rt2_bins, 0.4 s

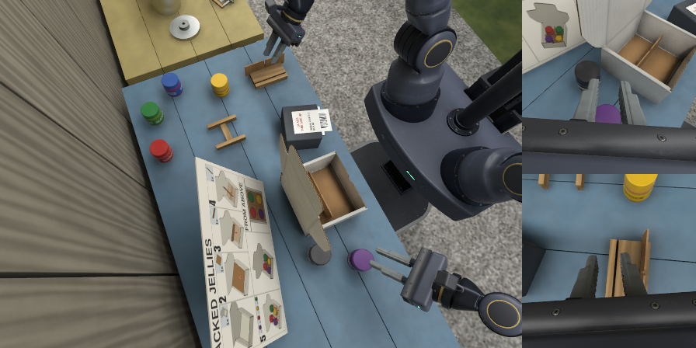R 364 -452 134, 52 6 -85, 9 -100 -2, 26. L 434 193 175, 40 -71 -58, -87 -50 0, 24. Base. Camera 680 104 861, -14 -30 -94, -89 46 -1

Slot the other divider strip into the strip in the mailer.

0 126 89 103 124 134 98 195 128 128 128 128 128 128 200 128 128 128
